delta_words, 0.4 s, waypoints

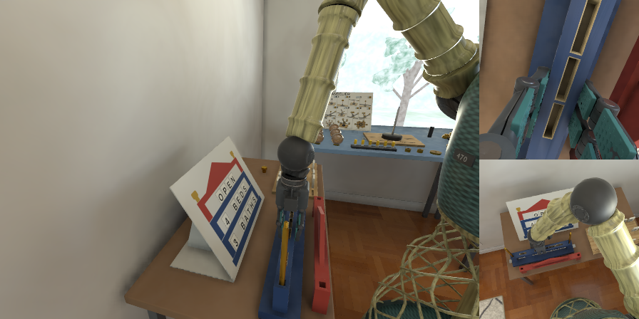R 133 434 516, 1 100 1, 96 0 -29, 32. Camera 515, -1 39 92, 100 2 0

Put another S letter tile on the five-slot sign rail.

R up 2 tipaway 0 open 14
